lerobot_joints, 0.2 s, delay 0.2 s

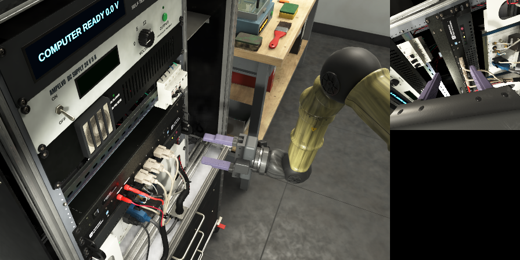R joints -10 73 -1 103 134 89 -82, 622 251 303, 57 82 2, -6 6 -100, 70. Torso joints 772. Camera 46 497 966, 68 -25 -69, -34 -94 0
{"j1.pos": -9.7, "j2.pos": 73.2, "j3.pos": -1.0, "j4.pos": 103.3, "j5.pos": 134.3, "j6.pos": 89.2, "j7.pos": -82.1, "grip.pos": 63, "t1.pos": 771.6}

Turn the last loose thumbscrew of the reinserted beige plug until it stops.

{"done": true}
